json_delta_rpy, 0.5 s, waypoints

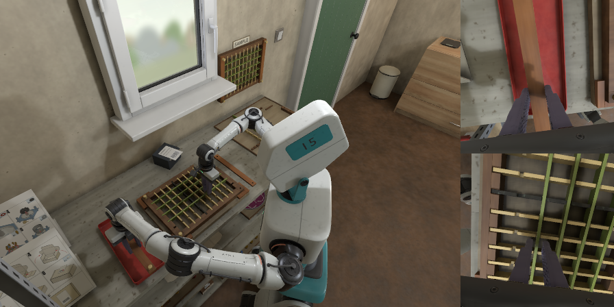R 444 -177 71, 0 0 -100, 87 -50 0, 18. L 620 208 111, 0 0 -100, -50 -87 0, 29. Base. Camera 136 623 1147, 17 -70 -69, -96 -26 2

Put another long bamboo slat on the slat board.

{"right": {"position": {"x": -0.9, "y": -0.2, "z": -22.2}, "rotation": {"roll": 0.0, "pitch": -0.1, "yaw": 0.0}}, "left": {"position": {"x": 0.0, "y": -0.1, "z": 0.3}, "grip": 0.00}, "base": {"forward": -0.2, "left": 0.1, "turn_left": 0.0}}
